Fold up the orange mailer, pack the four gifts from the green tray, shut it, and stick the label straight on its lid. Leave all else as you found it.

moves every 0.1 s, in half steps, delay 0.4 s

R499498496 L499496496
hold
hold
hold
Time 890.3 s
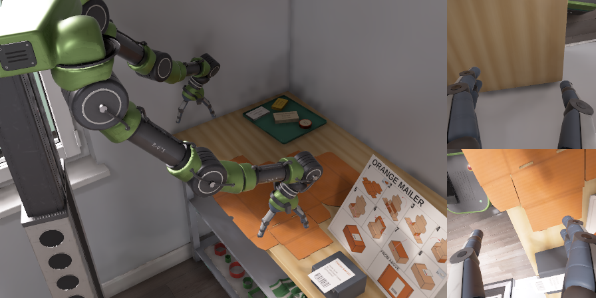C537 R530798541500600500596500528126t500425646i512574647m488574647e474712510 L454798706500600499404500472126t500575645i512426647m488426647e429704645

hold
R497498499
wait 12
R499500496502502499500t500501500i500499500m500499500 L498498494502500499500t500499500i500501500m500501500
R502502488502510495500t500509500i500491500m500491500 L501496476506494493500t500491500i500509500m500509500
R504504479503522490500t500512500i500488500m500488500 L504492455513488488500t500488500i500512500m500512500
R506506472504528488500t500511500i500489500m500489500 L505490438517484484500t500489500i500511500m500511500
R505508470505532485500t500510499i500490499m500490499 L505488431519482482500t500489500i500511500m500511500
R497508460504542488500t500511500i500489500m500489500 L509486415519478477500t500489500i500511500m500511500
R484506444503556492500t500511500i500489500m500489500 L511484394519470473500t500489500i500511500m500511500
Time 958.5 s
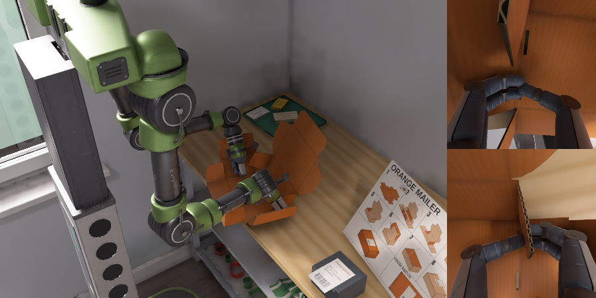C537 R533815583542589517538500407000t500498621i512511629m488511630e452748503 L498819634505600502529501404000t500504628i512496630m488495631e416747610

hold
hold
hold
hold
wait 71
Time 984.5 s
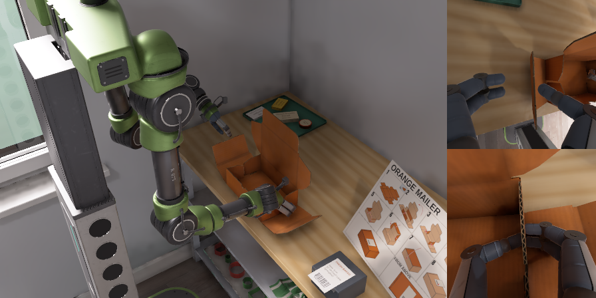C537 R539819588555576535552502415000t500497624i512512631m488511632e453749504 L486794667553584489534467412048t500533629i512468630m488468631e408748614

hold
hold
hold
hold
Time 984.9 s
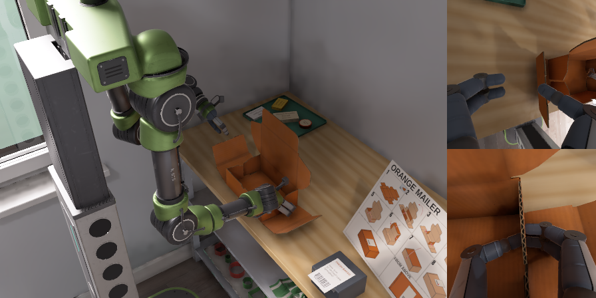C537 R539819588555576535552502415000t500497624i512511631m488511632e453749504 L485794669553584488533466412048t500533629i512468630m488468631e408747616

L501502497
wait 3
L502524499
L503550497
L506564489
L511560480497502499500
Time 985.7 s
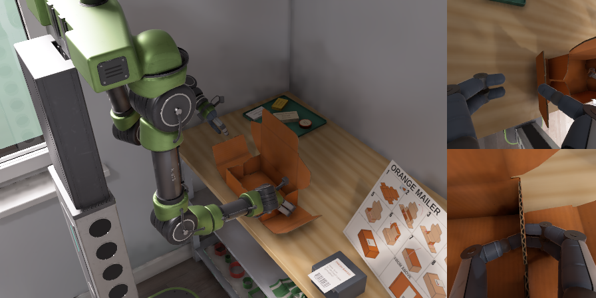C537 R539819588555576535552502415000t500497624i512511631m488511632e453749504 L485794668553584488533466412048t500533629i512468630m488468631e408747615

L524540462491504495500
L535522447486508491500
L544506433483508490500t500500501
L547496429483508490500
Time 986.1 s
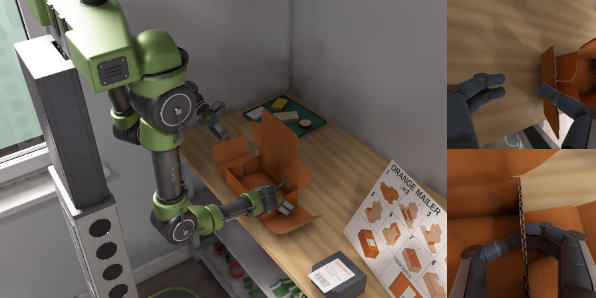C537 R539819588555576535552502415000t500497624i512511631m488511632e453749504 L486803667553584487533465412048t500533629i512468630m488468631e409747616

L548490427484508491500
L546488428484508491500
L546492426486508493500
L546496426
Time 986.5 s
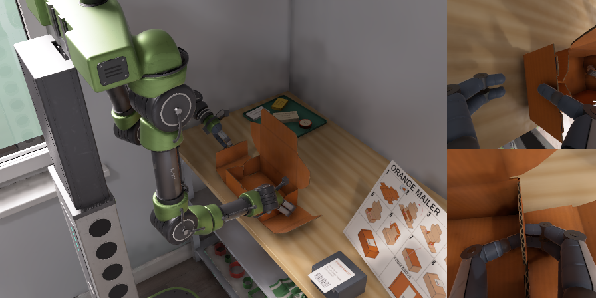C537 R539819588555576535552502415000t500497624i512511631m488511632e453749504 L492805657557579477527456414048t500533629i512468630m488468631e410747615

L546502426t500501501
L543506429505498502500t500501501
L536512434516492507500t500501501
L529518443528486510500t500501500
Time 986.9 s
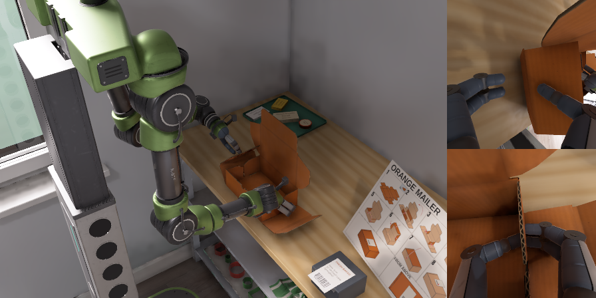C537 R539819588555576535552502415000t500497624i512511631m488511632e453749504 L500803644559574469521448417047t500532629i512468630m488468631e410748613

L520526459542478507500
L513532480553472503500
L516536496565466500500
L521536504569464500500t500499500
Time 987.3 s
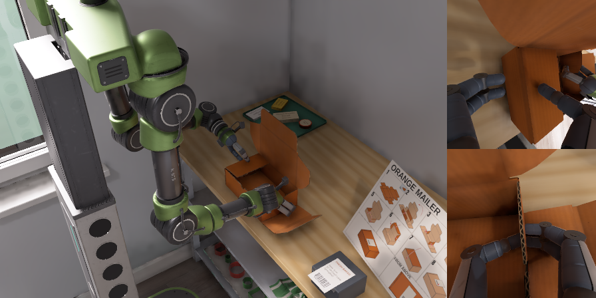C537 R539819588555576535552502415000t500497624i512511631m488511632e453749504 L506805633558578476526454415048t500533630i512468630m488468631e407748607

L520522507552472501500
L513510506530484499500
Lt500498500
hold
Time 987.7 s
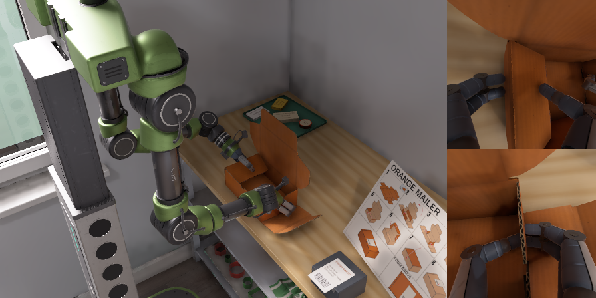C537 R539819588555576535552502415000t500497624i512511631m488511632e453749504 L509811632557581513542485411049t500535630i512468630m488468631e397749600

hold
hold
L501504504t500499500i500508500m500509500
L500506504501498502500i500512500m500512500
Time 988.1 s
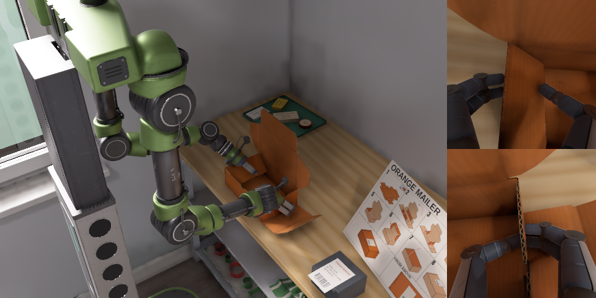C537 R539819588555576535552502415000t500497624i512511631m488511632e453749504 L510812632556578527548496413049t500534630i512468630m488468631e394748599

L500508506503498501500i500512500m500512500
L500508506503498501500t500495498i500501499m500501499
L501510504t500485494i500504497m500505496
L501512504501498502500t500478489i500508495m500509494
L500510504503498501500t500479489i500511494m500512494
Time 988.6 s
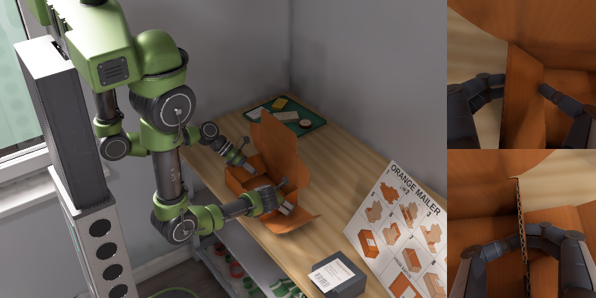C537 R539819588555576535552502415000t500497624i512511631m488511632e453749504 L510812633555579528549496413043t500534630i512474631m488474631e394748599

L500508504t500485493i500515494m500516494
L499508503503498501500t500492499i500515495m500516495
L499510503t500493500i500514496
L499512503501498504500t500492499i500513496m500514495
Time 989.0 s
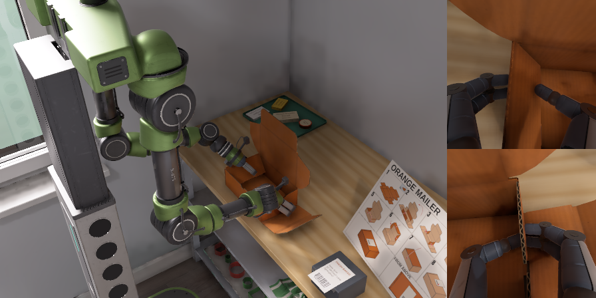C537 R539819588555576535552502415000t500497624i512511631m488511632e453749504 L510813634555578529550498413025t500520624i512478628m488478628e395748599

L501516502t500491498i500513495m500514495
L501520502t500490497i500513495m500514495
L501526502t500490497i500513495
L501534502
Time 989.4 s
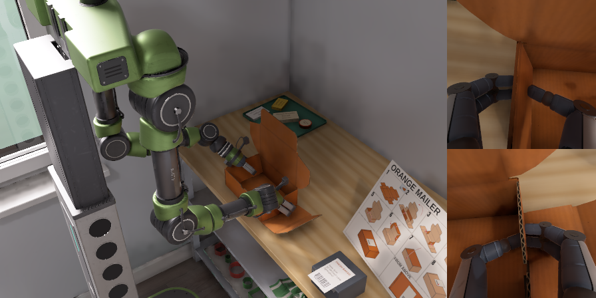C537 R539819588555576535552502415000t500497624i512511631m488511632e453749504 L509813635554578531551499414015t500516624i512484628m488483628e394748599

L500536500t500489494i500511496
L502532499
hold
L501526497t500493498
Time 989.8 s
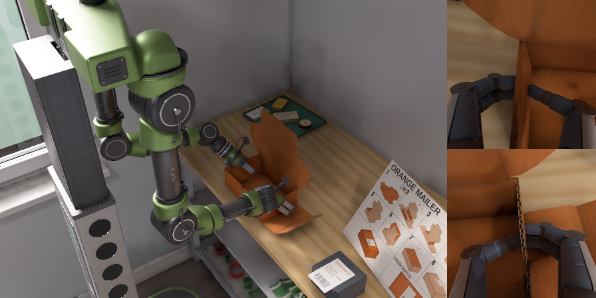C537 R539819588555576535552502415000t500497624i512511631m488511632e453748504 L509814636554578532551500414011t500514624i512486627m488486627e395748599

hold
hold
hold
L501530497
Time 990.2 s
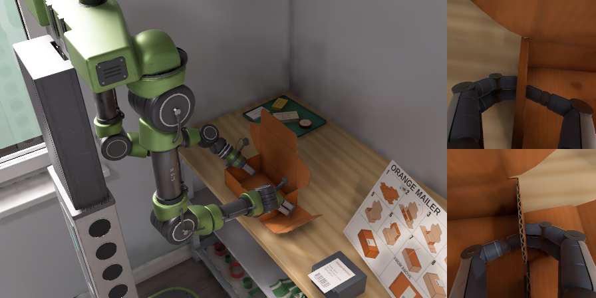C537 R539819588555576535552502415000t500497624i512511631m488511632e453749504 L509816636553578532552500414007t500511621i512487627m488487627e395748600

L501536497
L499540498
L499540498
L499546498t500493498i500511496m500512496
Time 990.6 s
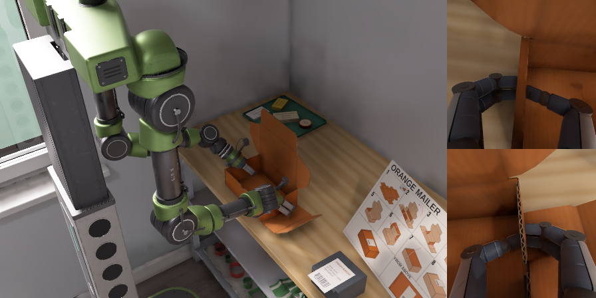C537 R539819588555576535552502415000t500497624i512511631m488511632e453749504 L509816636553578532552500414006t500510621i512487627m488487627e395748600

L499548498m500512496
L499548498
Li500511496
hold
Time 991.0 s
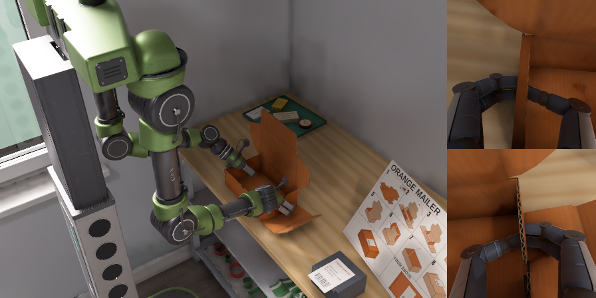C537 R539819588555576536552502415000t500497624i512511631m488511632e454748504 L509817637552579532552501415004t500509621i512488627m488488627e396748600

hold
L499542498t500494499i500510497m500511496
L499536498t500496500i500509497m500510496
L499532498i500509498m500509497
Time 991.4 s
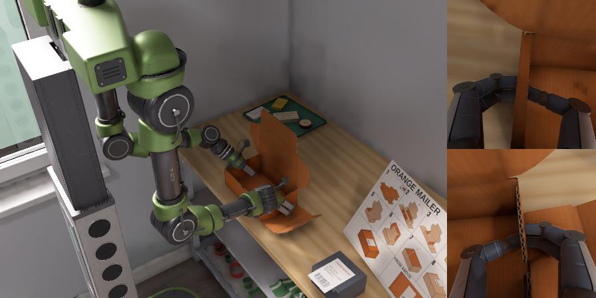C537 R539819588555576536552502415000t500497624i512511631m488511632e454748505 L509818637551580532552501415004t500509621i512488627m488488628e397748600

L501530497t500497501i500508498
L501528497i500507498m500508497
L501530497t500498501m500507498
L501532497t500499501i500506499
L501534497502502495500i500505499m500506498
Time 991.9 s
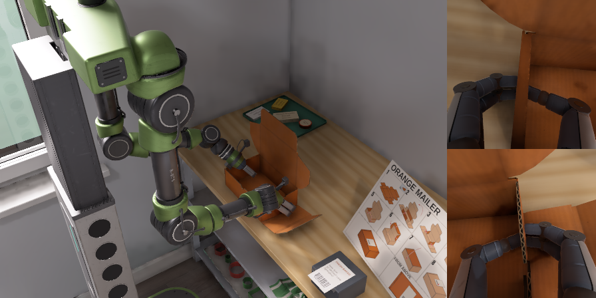C537 R539819588555576536552502415000t500497624i512511631m488511632e453749504 L509818637551580532552501415004t500509622i512488628m488488628e397749600

L501538497t500499501
L502540499t500500501m500505499
L502542499i500504499
L502544499t500500501
Lt500500501i500503500m500504499
hold
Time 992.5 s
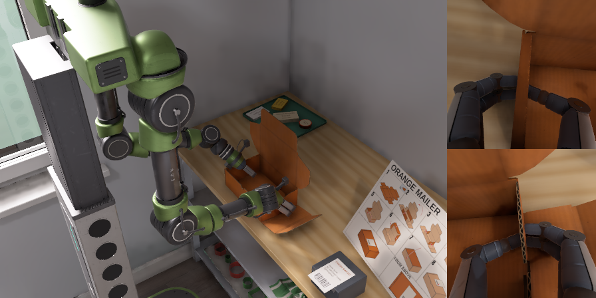C537 R539819588555576536552502415000t500497624i512511631m488511632e453749504 L509818637550580532553501415005t500510624i512488628m488488628e397749600

Lt500501500m500503499
L504542499t500499500i500504499m500505499
hold
hold
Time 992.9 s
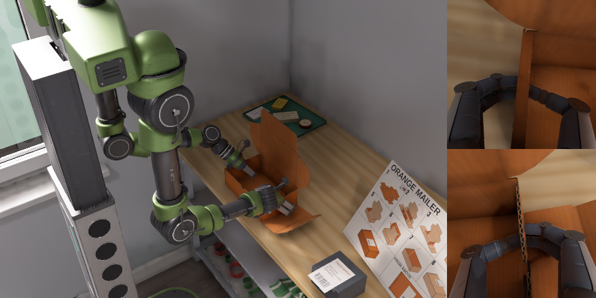C537 R539819588555576536552502415000t500497624i512511631m488511632e454749505 L508818637549581532553501415006t500511625i512488628m488488629e397749601

Lm500504499
L504544499t500500501i500503500
Lm500503500
Li500502500
Lt500501501
Lm500502500
Lt500501501i500501500
Lt500501501
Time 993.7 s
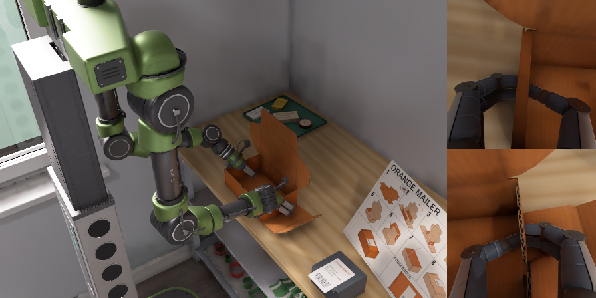C537 R539819588555576536552502415000t500497624i512511631m488511632e454749505 L508818637549581532552502415006t500512626i512489629m488489629e398749601

hold
hold
L501534497m500501500
L501522497t500501500i500501501
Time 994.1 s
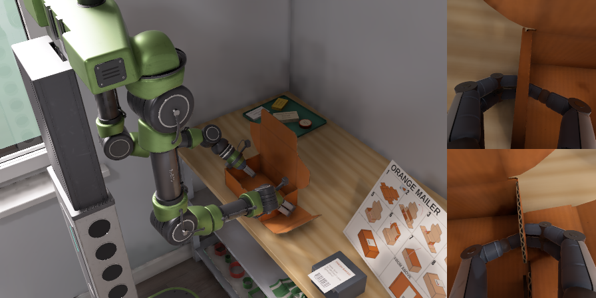C537 R539819587555576536552502415000t500497624i512511631m488511632e454749504 L508818637549581532552502415008t500513627i512488629m488489630e398749601

L501512497
L503502497506502489500
L503502497515494494500t500500502i500498501m500498501
L503504497522488500500
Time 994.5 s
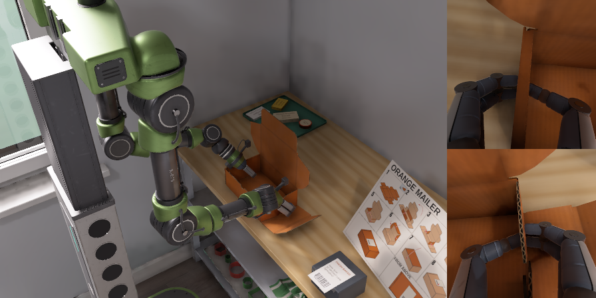C537 R539819587555576535552502415000t500497624i512511631m488511632e453749504 L508818637548582531553501415009t500514628i512488629m488488630e398749601

L503506497519488499500
Lm500499500
hold
hold
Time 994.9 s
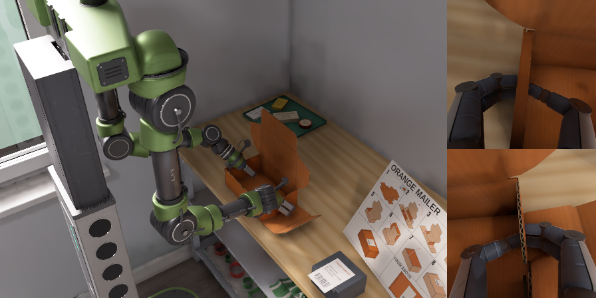C537 R539819588555576535552502415000t500497624i512511631m488511632e453749504 L508818637547581536555506416011t500514629i512487631m488487631e396749600

Lm500501499
R503502501500500500500 L503502501500500500500i500501499
Lt500500499
R501502502
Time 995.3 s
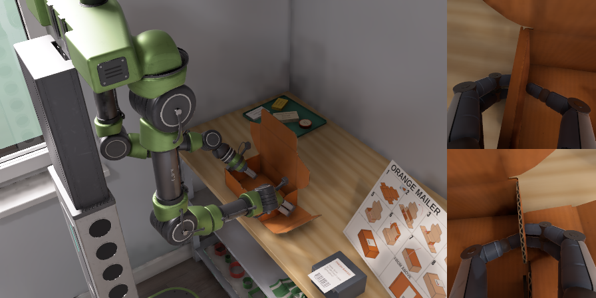C537 R539819588555576535552502415000t500497624i512511631m488511632e453749504 L508818636546578542557509419012t500515630i512486631m488485631e395749600

L500500500i500502499m500502499
Lm500502500
Lt500499500
L500504500
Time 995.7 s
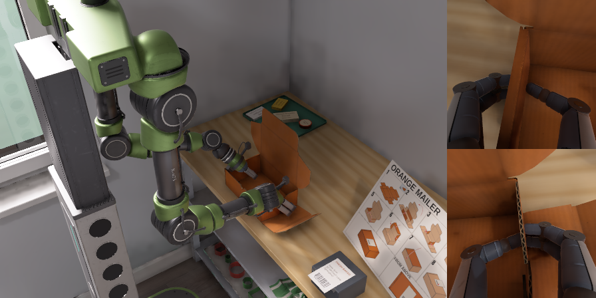C537 R539819588554577534552501415000t500497624i512510631m488511632e453749504 L509818637546578542558509419012t500515629i512486631m488485631e395749600

L497512499m500502499
L497520499m500503499
L497524497t500499500i500503500
L497526499
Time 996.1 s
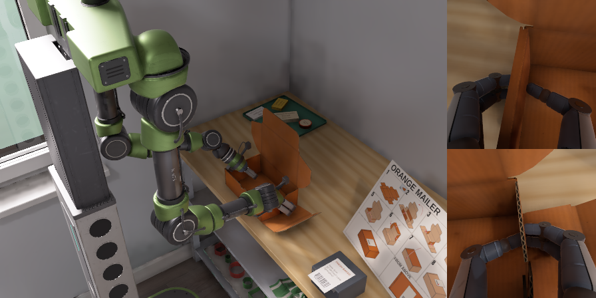C537 R539819588555576534552501414000t500497624i512510631m488511632e453749504 L509818637546578542558509419012t500515629i512486631m488486631e395748600

L497526499
L497526499
L497524499
Li500503499
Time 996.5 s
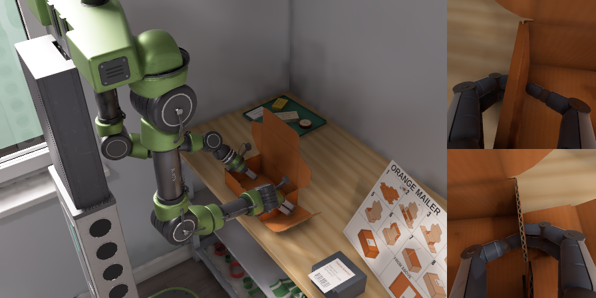C537 R539818588555576535552502415000t500497624i512510631m488511632e453748504 L509820637545578542558510419011t500514629i512486631m488486631e396748600

hold
Lt500500501m500503500
hold
Lm500504500
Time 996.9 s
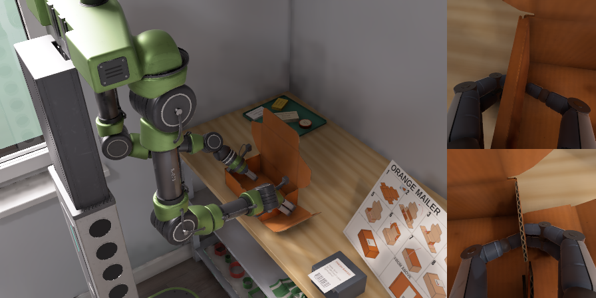C537 R539818588555576535552502415000t500497624i512510632m488511632e453748504 L509821637545579542558510419011t500514629i512486631m488486630e396748601

hold
Lt500501501
R496508501 L497518499
R497512503502498499500 L496508500499504496500
R495518504504498499500 L496500500496506495500i500503499
R495522504 L496492500495506493500i500504498
R495526504506496498500 L497484499495506493500
R494530507 L498476501493508494500
R495532504 L499480503493508494500i500505497m500505498
R495530504 L499492503t500499499m500507497
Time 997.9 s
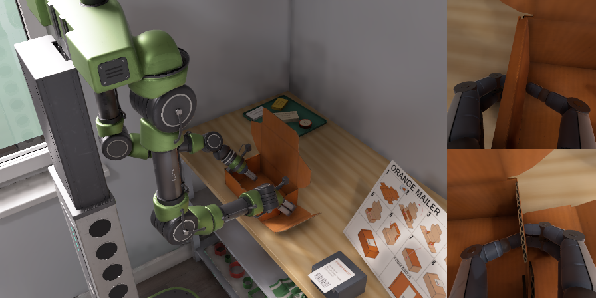C537 R539819588555576535552502415000t500497624i512510631m488511632e453749504 L508820636546579541557510419012t500515630i512486632m488486632e396749600

L498506501i500508496m500508496
L497512499m500509496
L497516499t500499499i500509495m500509495
L499516498m500510495
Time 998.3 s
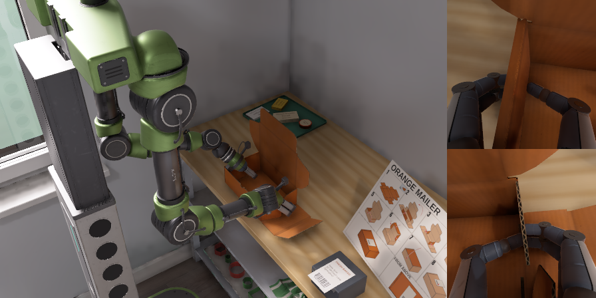C537 R539820588556575536553502415000t500497623i512510630m488511631e453749504 L508818637546579541557509419015t500515630i512484632m488483633e395748600

L499514498i500509495
Lt500498499i500509494m500510495
Li500510494m500510495
Lm500511495
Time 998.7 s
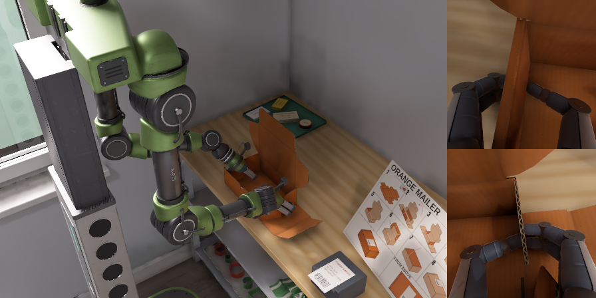C537 R539820589556574536553501415000t500497623i512510630m488511631e453749504 L508820637547579540557508418014t500515630i512484632m488484632e396748600

Li500510494
Li500511494m500511494
hold
Lm500512494
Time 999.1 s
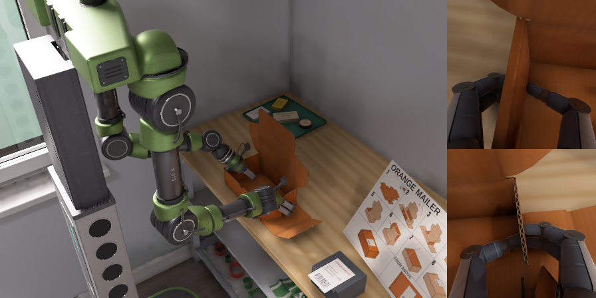C537 R539820589557574536553501415000t500497623i512510630m488511631e453749504 L508820637547579540557508418013t500515629i512485631m488485631e396748600

L500504496t500497498i500507496m500507496
R496526501497500510500 L500500496t500494497i500506497m500507497
R496524501493500516500 L501492497t500491495i500508496m500509496
R496522501489500520500 L501486497t500491495i500510495m500510495
R496522501487502520500 L499480498t500494496m500511494
R496520501485502521500 L499478498t500498498m500510495
R496518500487502520500 L499478496t500500501i500508495m500509495
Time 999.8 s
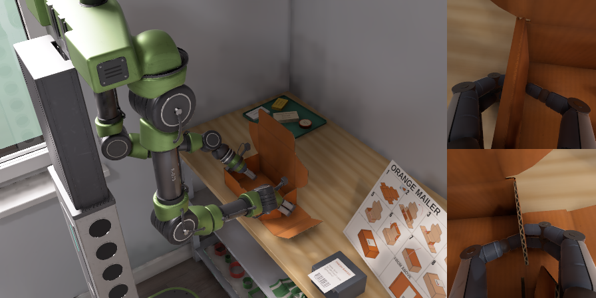C537 R539820589555576535553501415000t500497623i512510630m488511631e454749505 L508820637547579540557508418010t500512628i512484631m488484632e396749600

L500486496496506495500t500501501i500508496m500509496
R496518500496500510500 L500492494497506497500t500501501i500509495
Lm500510495
hold
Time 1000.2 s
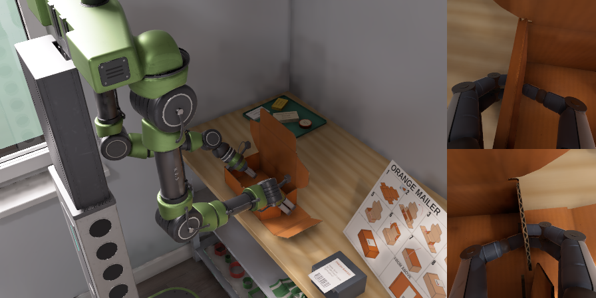C537 R539820588548584527551499414000t500498622i512510629m488511631e457749507 L509817637546579541558509419008t500509626i512484632m488483632e395749600

Lm500511494
hold
Lt500499500i500510494
Lm500512494
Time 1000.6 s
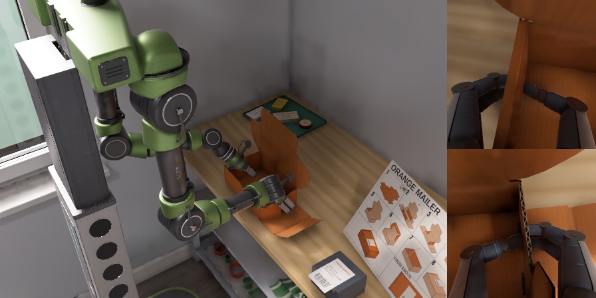C537 R539820589545585526551499414000t500498622i512510629m488511631e457749507 L508817637546579542558510419010t500510627i512484632m488483632e395748600

hold
Lm500511494
L500494496
L500488496493506494500t500500501
L499484496493508494500t500501501
L499482496m500510494
hold
L497494497494508496500t500499500m500513493
L497500497494506496500t500498499i500512493m500514492
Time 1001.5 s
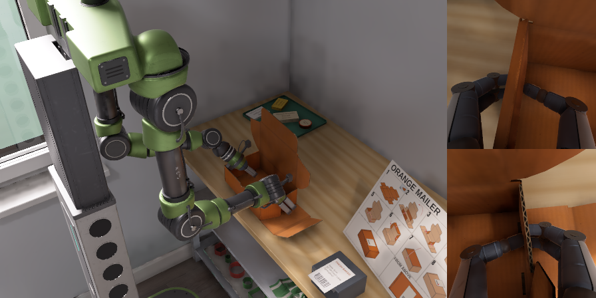C537 R539820589545585526551499414000t500498622i512510629m488510631e457749507 L509816637546578542558509419011t500510628i512483632m488482632e394748600

Lt500497499i500513493m500515492
L497498497494508496500
Lt500498500i500512493
Lt500499500m500513493
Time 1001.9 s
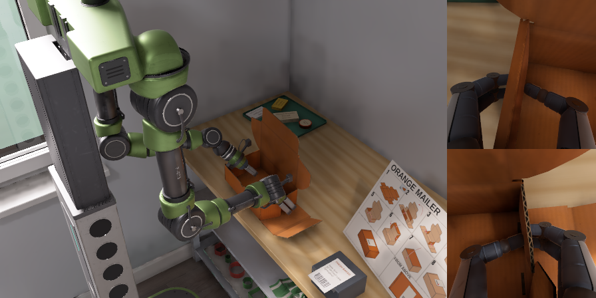C537 R539820589545585526551499414000t500498622i512510629m488510631e457749507 L509815637546578542558510419012t500511628i512483632m488482632e394748600

Lt500500501m500512494
Lt500501501i500510494
Lm500511494
L499498496i500509494
L497504497494506496500
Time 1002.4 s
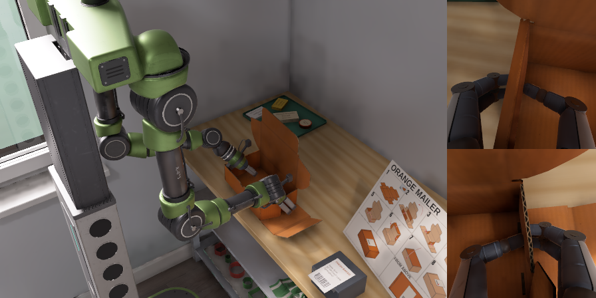C537 R539820589545585526551499414000t500498622i512510629m488510631e457749507 L509815637545578543558510419010t500510628i512483632m488482632e394748600

L497510497497506497500i500510494m500511495
L497516497497504497500m500512494
L497520497497504499500i500510494
R497518499500500504500 L499520498499502498500
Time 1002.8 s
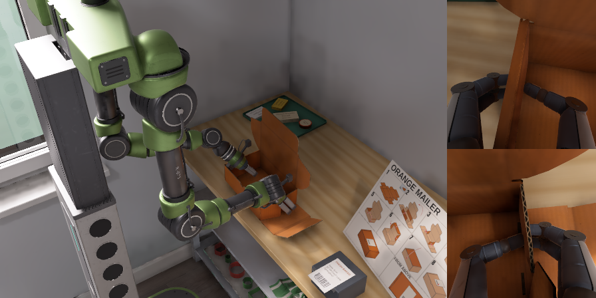C537 R539820589545585526551499414000t500498622i512510629m488510631e457749507 L509816637545578543558510419011t500511629i512483631m488482632e394748600

L501518497
R497518499 Li500508495m500508495
L502506495m500507496
Lt500501500i500506496
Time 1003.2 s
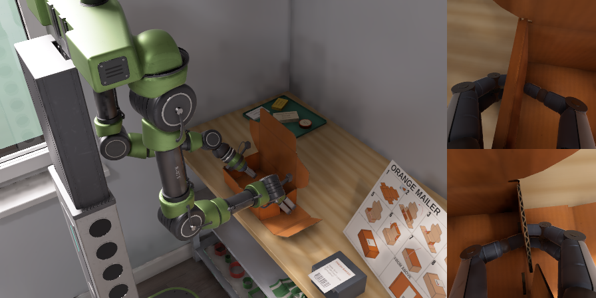C537 R538820589546585526551498414000t500498622i512510629m488511631e458749508 L508819637545578543558511419009t500511629i512485631m488484631e395748600

Lm500506496
hold
Li500507496m500507496
L505500496502500499500t500499499
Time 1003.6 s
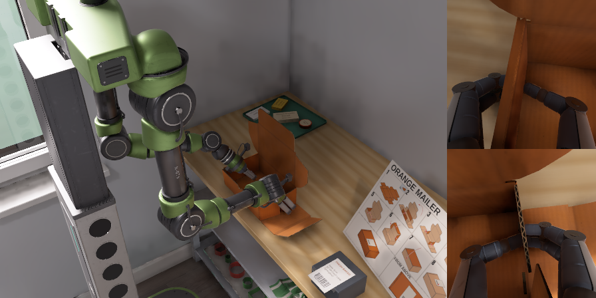C537 R538820589546585525551498414000t500497622i512510630m488511631e458749508 L508820637545578542558510419009t500511629i512485631m488485631e395748600

Lt500499500i500504498m500504498
L505498496503498501500t500501500i500499500m500499500
Lt500502500i500498500m500498500
hold
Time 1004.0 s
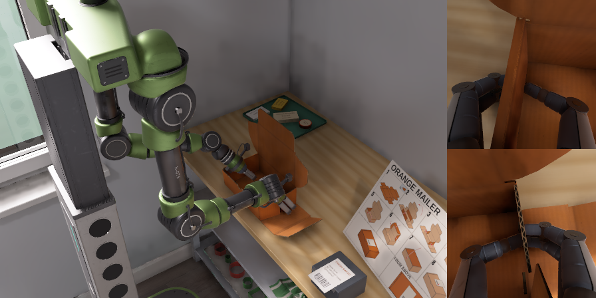C537 R538820589546585525551498414000t500497622i512510630m488511631e458749508 L508820637545579542558510419010t500512629i512485631m488485631e395748600

L504496499t500502500
L504490499
L504482499
L502476499
